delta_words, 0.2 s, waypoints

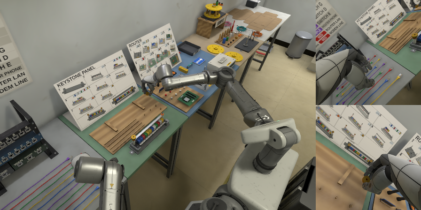R -24 902 1011, 0 100 0, -78 0 63, 16, tips 16 32 134, 25 65 136, 7 63 135, -11 45 62. L -234 803 408, 1 100 0, 62 0 -78, 29, tips 15 -28 134, 26 -74 135, 7 -73 135, -11 -43 71. Base. Camera 995, 3 71 71, 100 -5 0

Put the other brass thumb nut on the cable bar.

R right 8 up 27 near 15 ccw 5 close 14t502520493i498489497m499492496r500500499 L right 0 tipaway 0 open 1t500500500i500500500m500500500r500500499 B500500500
